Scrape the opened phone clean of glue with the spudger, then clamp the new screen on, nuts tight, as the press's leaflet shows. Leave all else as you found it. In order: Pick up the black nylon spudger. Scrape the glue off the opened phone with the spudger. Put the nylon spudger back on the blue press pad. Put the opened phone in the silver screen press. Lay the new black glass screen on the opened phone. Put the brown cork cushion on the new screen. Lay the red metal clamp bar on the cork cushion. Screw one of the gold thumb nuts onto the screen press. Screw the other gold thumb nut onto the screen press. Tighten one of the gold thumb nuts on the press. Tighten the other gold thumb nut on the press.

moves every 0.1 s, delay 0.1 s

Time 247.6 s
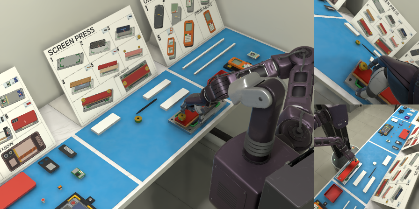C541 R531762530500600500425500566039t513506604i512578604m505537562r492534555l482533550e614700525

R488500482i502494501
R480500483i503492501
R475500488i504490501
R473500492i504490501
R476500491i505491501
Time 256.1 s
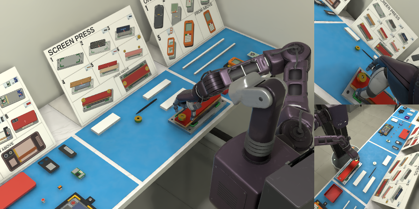C541 R523758531499600500423499564035t512506604i513573605m505536562r492534556l483533550e607697527

R500508498500503499500
R500509498
R501507499
R503504497
R506502495
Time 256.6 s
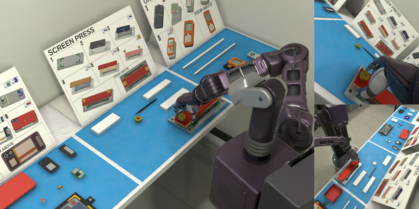C541 R524762531500600500425500566035t512506604i513573605m505536562r492534556l483533550e606699527

R511500498
R516500502
R518500498i500496500
R516500490
R508499482i500494500
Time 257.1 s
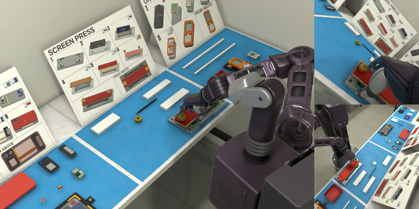C541 R530762530500600500425500566037t512506604i512576605m505536562r492534556l483533550e612701526

R498499479i501494501e495496502
R488499481i502494501
R480500487i503498501
R479501498i502501500
R483500509i501503500
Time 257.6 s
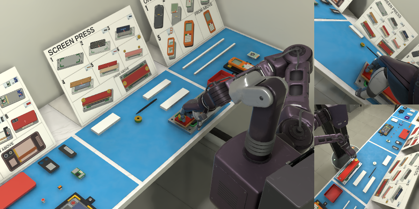C541 R527762523500600500425500566033t512506604i513568606m505536562r492534556l483533550e609700527

R493499516i500503500
R502499519i499505500
R511500517i498505500
R518500512i498502499
R520500501i497498500
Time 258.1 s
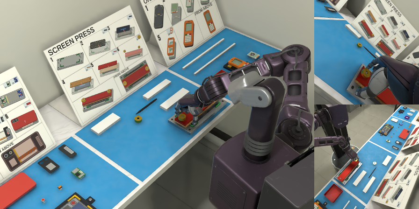C541 R526762530500600500425500566037t512506604i514577605m505536562r492534556l483533550e608700527

R517499490i498495500
R507499482
R498499479i500495500e494496501
R488500481
R480500485i502498500
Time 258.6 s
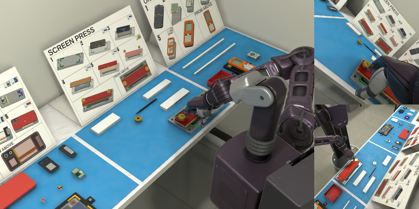C541 R532762525500600500426500567034t512506604i511570605m505536562r492534556l483533550e613701526

R478500498
R482501509i502504500
R492500516i501505500
R500500519i500507500
R501500517i498508500
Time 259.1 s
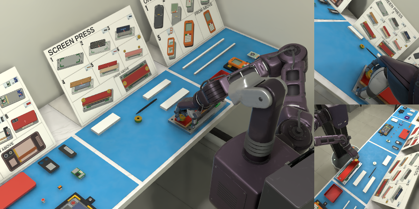C541 R524762526500600500424500566033t512506604i515569605m505536562r492534556l483533550e605699528

R500500511i498505500
R498500504i498501500
Ri499498500
hold
Ri500497500
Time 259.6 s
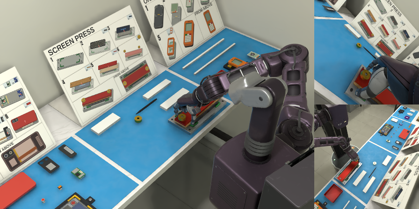C541 R524762530500600500425500566037t512506604i512575605m505536562r492534556l483533550e606700528

hold
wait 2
R494490500t500505500i500494500
R486481502
R470483505e473486503
R456491509t500503500i500496500r500500499e456489504
